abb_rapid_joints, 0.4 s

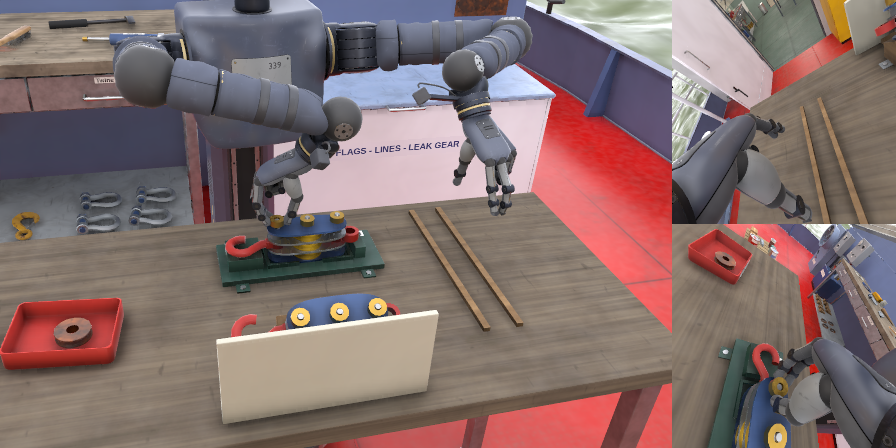R joints 107 8 -107 95 -61 109 20, 411 -58 97, 0 -1 -100, -46 -89 1, 18, tips 14 28 124, 24 62 125, 6 60 125, -10 43 56, -22 42 51. L joints 107 69 -98 122 65 -75 64, 511 291 143, 2 0 -100, -99 -13 -2, 96, tips 16 12 123, 24 -106 124, 7 -106 126, -10 -40 66, -21 -39 60. Torso joints 639. Base. Camera 1387 -341 734, -78 32 -54, 35 93 4
T_ROB_R: MoveAbsJ [107.0,8.1,-107.4,95.1,-61.4,109.5,20.3], vmax, fine, tool0;
T_ROB_R: g_MoveTo 17.6;
T_ROB_R: Set_thumb [13.8,28.3,123.7];
T_ROB_R: Set_index [24.2,61.8,124.6];
T_ROB_R: Set_middle [5.7,60.1,124.5];
T_ROB_R: Set_ring [-10.2,43.2,55.9];
T_ROB_R: Set_little [-22.0,41.8,50.8];
T_ROB_L: MoveAbsJ [106.5,69.4,-97.8,122.5,65.3,-75.1,64.3], vmax, fine, tool0;
T_ROB_L: g_MoveTo 96.0;
T_ROB_L: Set_thumb [15.6,12.1,123.0];
T_ROB_L: Set_index [23.9,-105.9,124.3];
T_ROB_L: Set_middle [6.8,-106.0,125.7];
T_ROB_L: Set_ring [-9.7,-39.9,66.3];
T_ROB_L: Set_little [-21.2,-38.8,59.5];
Set_torso [638.6];
Set_base [0.0,0.0,0.0];

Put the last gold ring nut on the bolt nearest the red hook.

T_ROB_R: MoveAbsJ [105.2,15.6,-108.5,88.3,-44.4,98.5,54.4], vmax, fine, tool0;
T_ROB_R: g_MoveTo 3.0;
T_ROB_R: Set_thumb [17.6,41.0,120.6];
T_ROB_R: Set_index [22.6,55.1,122.7];
T_ROB_R: Set_middle [5.9,54.7,122.5];
T_ROB_R: Set_ring [-10.8,42.8,55.4];
T_ROB_R: Set_little [-21.2,41.0,51.6];
T_ROB_L: MoveAbsJ [106.5,69.2,-97.8,122.4,65.3,-75.1,64.4], vmax, fine, tool0;
T_ROB_L: Set_thumb [15.5,12.3,123.4];
T_ROB_L: Set_index [23.8,-106.2,124.1];
T_ROB_L: Set_middle [6.7,-106.2,125.7];
T_ROB_L: Set_ring [-9.7,-40.0,66.5];
T_ROB_L: Set_little [-20.9,-38.9,59.1];
Set_base [0.1,0.0,0.0];
